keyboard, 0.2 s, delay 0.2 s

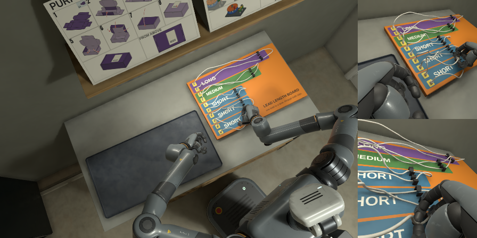R 269 1467 453, -24 97 3, 19 2 98, 0, tips 18 38 107, 24 51 109, 6 45 63, -14 43 56. L 57 1343 267, 70 69 -19, 13 -38 -92, 10, tips 17 -28 108, 26 -65 109, 6 -44 75, -13 -40 66. Base. Camera 1508, -5 96 29, 100 5 0

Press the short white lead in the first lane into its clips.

R> a2 r5 w18 e3 L> x1
